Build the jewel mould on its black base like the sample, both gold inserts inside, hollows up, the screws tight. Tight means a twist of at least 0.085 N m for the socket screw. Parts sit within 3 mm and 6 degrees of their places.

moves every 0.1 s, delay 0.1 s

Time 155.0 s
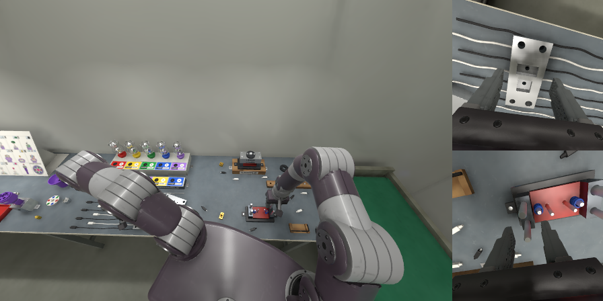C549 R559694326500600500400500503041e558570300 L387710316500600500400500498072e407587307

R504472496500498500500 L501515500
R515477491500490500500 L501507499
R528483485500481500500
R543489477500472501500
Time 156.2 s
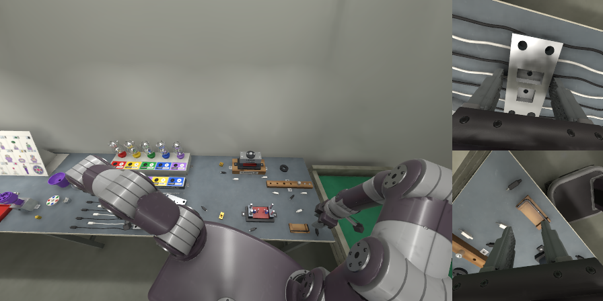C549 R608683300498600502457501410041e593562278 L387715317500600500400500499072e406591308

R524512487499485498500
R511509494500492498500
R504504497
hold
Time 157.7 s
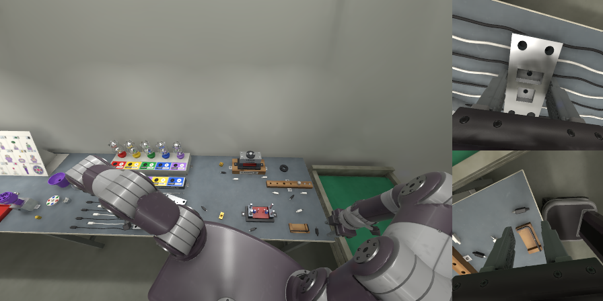C549 R617687296500600501476501403041e597565277 L387715317500600500400500499058e406591308

L501492500
L503485501
L510480505501498500500
L520478511500496500500
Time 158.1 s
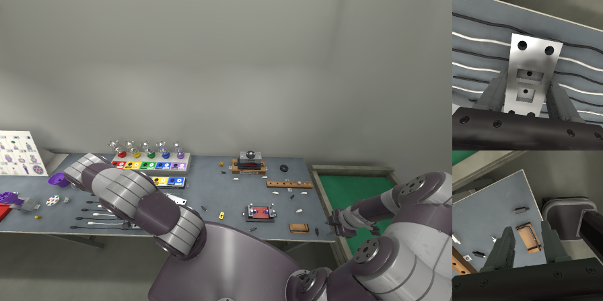C549 R617687296500600501476501403041e598565277 L389711318500600500400500497058e408587308

L533478518500493500500
L544480524500491500500
L552482527500490500500
L556483528500489500500
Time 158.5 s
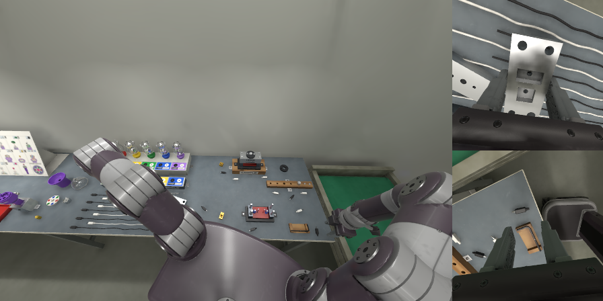C549 R617687296500600501476501403041e597565277 L402704326499600500401499487058e415580314

L559484528500488499500
L560485527501487499500
L562487524501487499500
R500499499 L563487523500486499500
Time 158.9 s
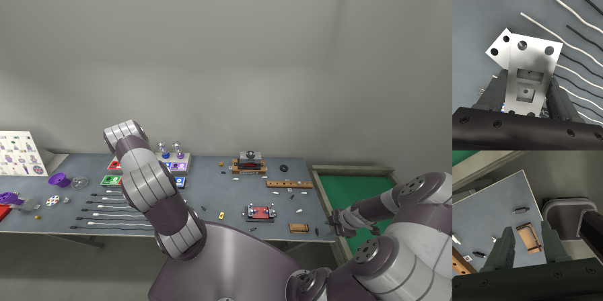C549 R617687295500600501476501403041e597565277 L429697339499600500405499468058e437571326

Re501500500 L563487521500486499500e551490513
L563487518500485499500e552490508
L565488515501485499500e551491505
L566488512501484499500e550492502
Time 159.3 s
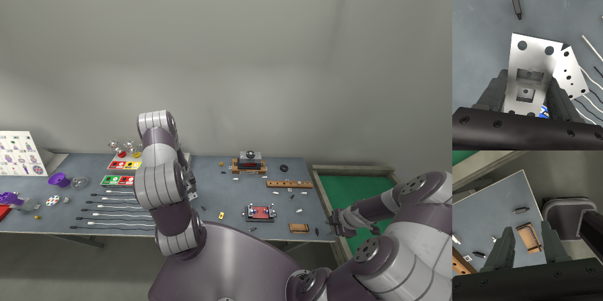C549 R616687295500600501476501403041e597565277 L455693347499600500414499448058e458567331

L566489508500483499500e549493498
L567489504500483499500e548494494
L567489500500483499500e546494491
L567489495500482499500e544495488
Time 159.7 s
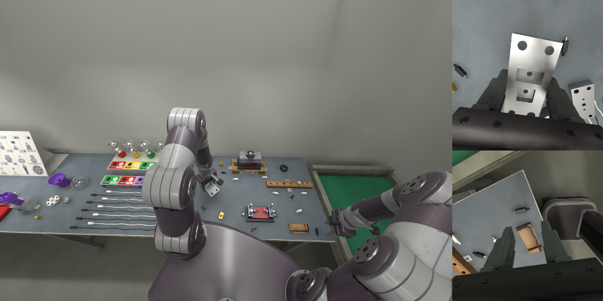C549 R616687295500600501476501403041e597565277 L482689349498600500430499429058e478564328

L566489490500481499500e541495485
L565490484501481498500e540497482
L563491478501480498500e538497479
L561492472500480499500e536499477
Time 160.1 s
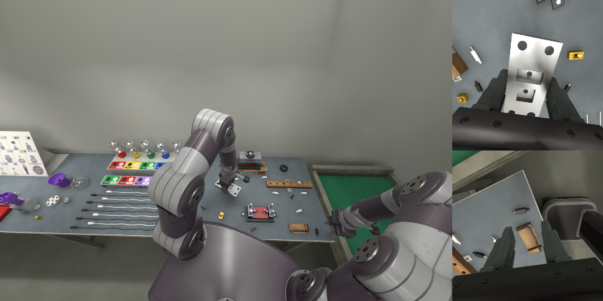C549 R616688295500600501476501403041e597565277 L508685343499600501452500412058e495563321

L557493466499481499500e534500475
L554494461499481499500e531500474
L550496458500481499500e529501472
L544498457500483499500e526502472
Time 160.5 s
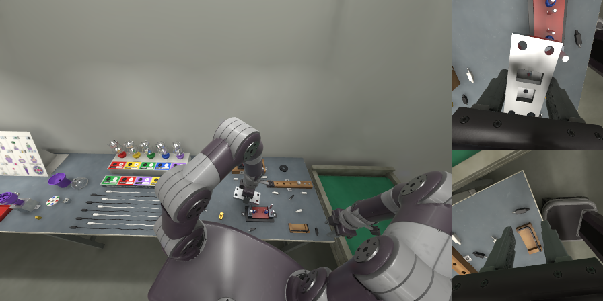C549 R616688295500600501476501403041e596565277 L531684329498600501478500403058e509562310

L535500461500486498500e521503475
L527501467499489498500e516504480
L517504476499492499500e513506487
L510505485499495500500e509506492
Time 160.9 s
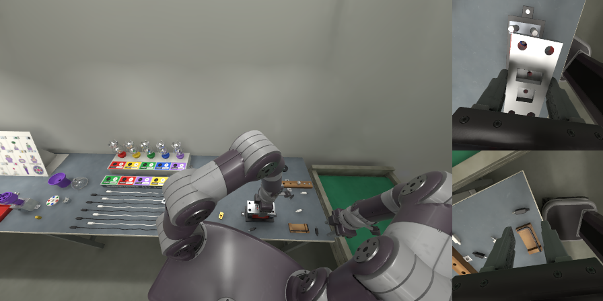C549 R616687296500600501476501403041e596565277 L542684315499600500494500400058e516564301

L504503494
hold
hold
hold
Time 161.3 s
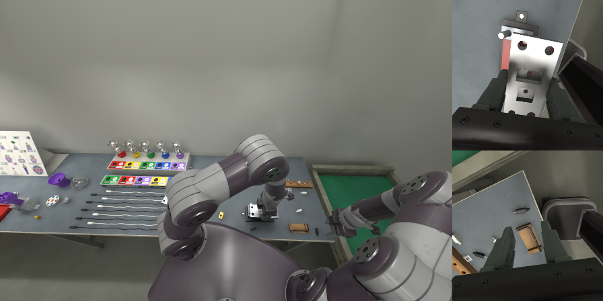C549 R616687296500600501476501403041e596564277 L544685314499600500496500400058e517565301

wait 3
L498499499
hold
L498498500
hold
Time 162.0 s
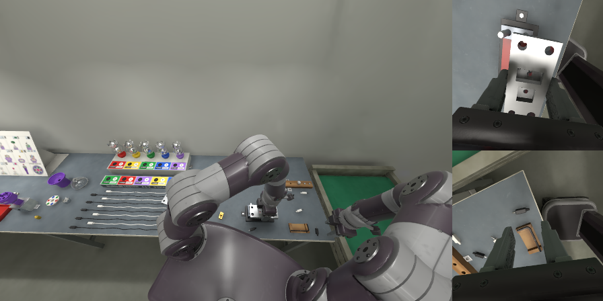C549 R616687296500600501476501403041e596564277 L544686314499600500496500400058e517565301

hold
L499498500
L499498503
L499498505
L499499505
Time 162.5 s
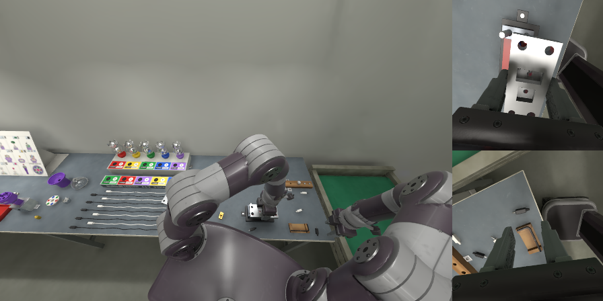C549 R616687296500600501476501403041e596564277 L544685315499600500496500400058e517565302

L500499505
L500498505
L500497505
L500498506
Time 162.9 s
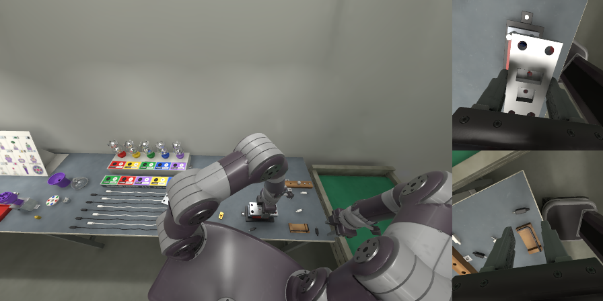C549 R616687296500600501476501403041e596564277 L544685317499600500496500400058e517565302

L500498506
L499498505
L499499504
L499501504
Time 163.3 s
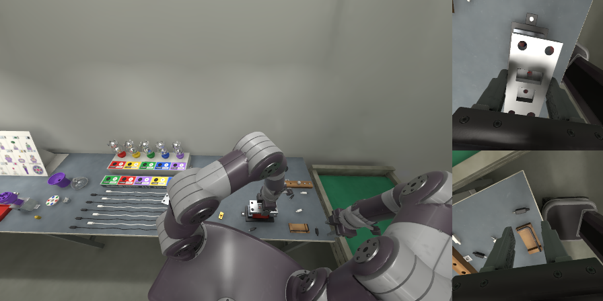C549 R616687296500600501476501403041e596564277 L544685319499600500496500400058e517566304

L499502503
L499502502
L499501501
L499501500
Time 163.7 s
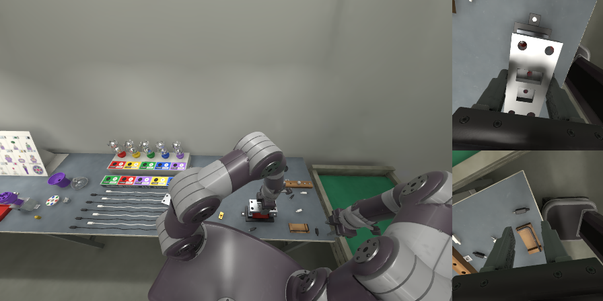C549 R616687295500600501476501403041e596564277 L544687321499600500496500400058e517567305

L499502500
L499502499
L499503499
L499503499
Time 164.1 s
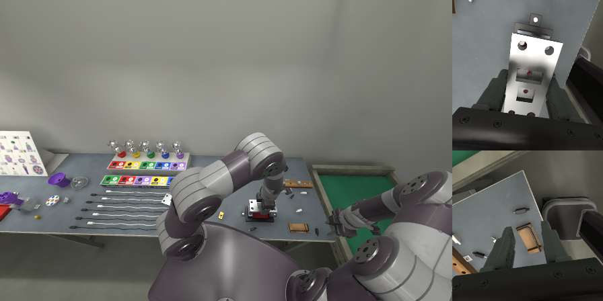C549 R616687296500600501476501403041e596564277 L544688321499600500496500400058e518568306

L498505499
L497506499
L497507499500500501500
L499498500500500500500
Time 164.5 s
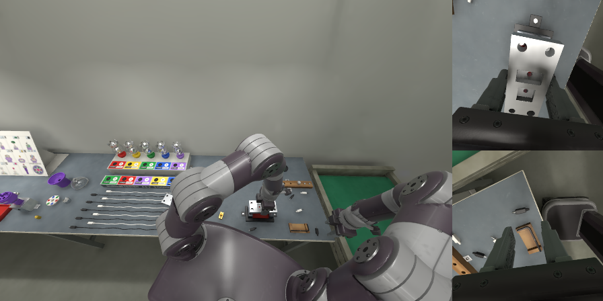C549 R616687296500600501476501403041e596565277 L545690321500600501496501400058e519569306

L499498499
hold
hold
hold
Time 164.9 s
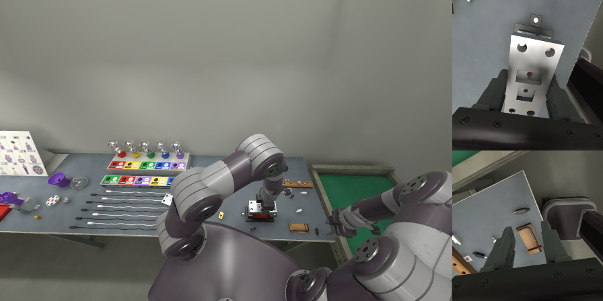C549 R616687295500600501476501403041e596564277 L544690321500600500496500400058e518569306

hold
L498499500
hold
L499499499500500501500
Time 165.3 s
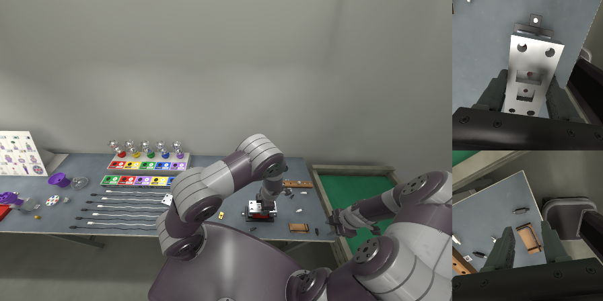C549 R616687296500600501476501403041e596564277 L544690321500600500496500400058e518569306

L499498499
L499498499500500500500
hold
hold
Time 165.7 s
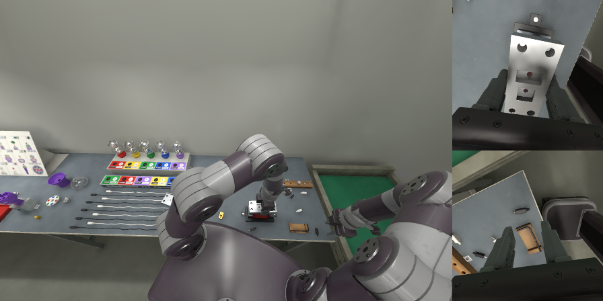C549 R616687295500600501476501403041e596564277 L544690321499600500496500400058e518569306

hold
L499499500500500501500
L498499500500500503500
L498499500500500504500
L498498500500500504500
